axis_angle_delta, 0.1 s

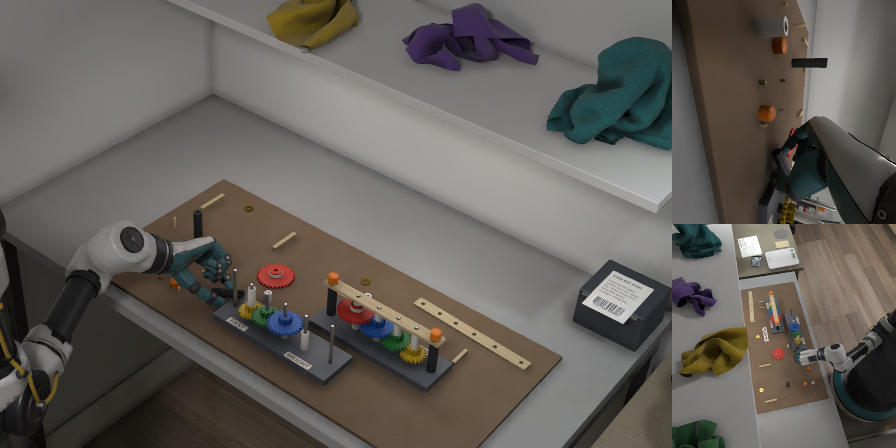R 484 -363 23, -1 -75 -67, 100 0 0, 15, tips 15 26 124, 15 68 125, 6 44 75, -10 40 66, -21 39 59. Base. Camera -898 -849 1263, 78 17 -60, 25 -97 5

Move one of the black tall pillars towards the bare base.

position: 0.0 0.0 0.0; gripper: 1.1; thumb: 0.0 0.3 0.0; index: 0.0 -0.4 0.0; middle: 0.0 0.0 0.0; ring: 0.0 0.0 0.0; little: 0.0 0.0 0.0
base: 0.0 0.0 0.0
